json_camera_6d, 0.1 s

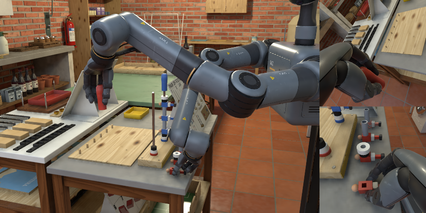R 64 238 1191, -53 74 42, 55 -7 83, 2, tips 15 33 123, 25 60 125, 6 44 72, -13 40 64. L -166 -23 933, 0 96 28, 54 23 -81, 15, tips 17 -33 123, 25 -63 124, 6 -65 124, -14 -59 121. Base. Camera 586, 0 -96 -29
{"right": {"position": [0.064, 0.238, 1.191], "rotation": [-0.642, -0.673, 0.366, 0.549, -0.071, 0.833], "gripper": 0.002, "thumb": [0.015, 0.033, 0.123], "index": [0.025, 0.060, 0.125], "middle": [0.006, 0.044, 0.072], "ring": [-0.013, 0.040, 0.064]}, "left": {"position": [-0.166, -0.023, 0.933], "rotation": [0.843, -0.153, 0.516, 0.539, 0.234, -0.809], "gripper": 0.015, "thumb": [0.017, -0.033, 0.123], "index": [0.025, -0.063, 0.124], "middle": [0.006, -0.065, 0.124], "ring": [-0.014, -0.059, 0.121]}, "base": [0.000, 0.000, 0.000]}

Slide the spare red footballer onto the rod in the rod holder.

{"right": {"position": [0.064, 0.238, 1.191], "rotation": [-0.642, -0.674, 0.366, 0.549, -0.071, 0.833], "gripper": 0.000, "thumb": [0.019, 0.051, 0.117], "index": [0.023, 0.041, 0.117], "middle": [0.006, 0.044, 0.069], "ring": [-0.013, 0.040, 0.061]}, "left": {"position": [-0.166, -0.023, 0.933], "rotation": [0.843, -0.153, 0.516, 0.539, 0.234, -0.809], "gripper": 0.000, "thumb": [0.019, -0.045, 0.120], "index": [0.025, -0.057, 0.122], "middle": [0.006, -0.059, 0.122], "ring": [-0.014, -0.059, 0.121]}, "base": [0.000, 0.000, 0.000]}
